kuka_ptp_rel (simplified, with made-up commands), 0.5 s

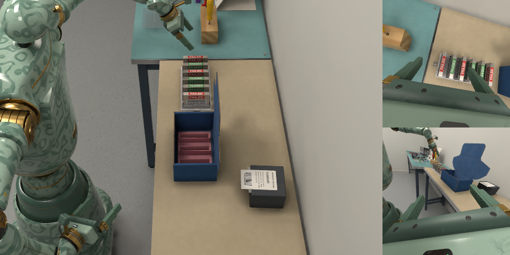R joints 1 103 -62 117 16 75 142, 288 -325 143, 50 86 -7, 80 -43 42, 110. L joints 66 74 -59 108 -138 74 15, 553 412 177, 57 0 -82, 1 -100 0, 110. Torso joints 308. Base. Camera 537 -1103 1375, 1 66 -75, 100 -1 0

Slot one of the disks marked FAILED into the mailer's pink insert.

R: PTP_REL {A1 -2.73, A2 1.68, A3 0.96, A4 1.03, A5 0.36, A6 3.22, A7 -5.09}
L: PTP_REL {A1 -3.44, A2 1.99, A3 6.06, A4 3.39, A5 -0.60, A6 0.98, A7 0.37}
SET_torso({t1 -42.4})
